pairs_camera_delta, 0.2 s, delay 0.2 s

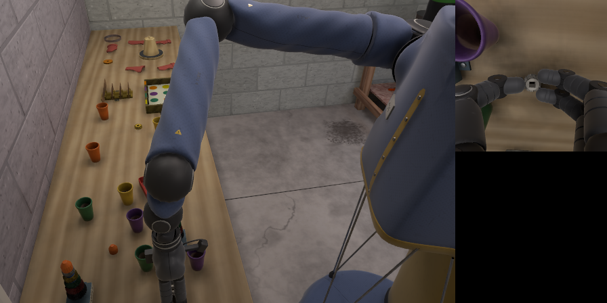R -128 329 884, -1 79 61, 19 60 -78, 16, tips 0 -20 158, 15 18 159, -15 18 160. Camera 1556, 1 -80 -60

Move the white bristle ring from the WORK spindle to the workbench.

position x=-1 y=+7 z=+5 rotation rx=-0.1 ry=+0.0 rz=+0.1 grip=+1 thumb thumb_x=+0 thumb_y=-1 thumb_z=+0 index index_x=+0 index_y=+1 index_z=+0 middle middle_x=+0 middle_y=+1 middle_z=+0
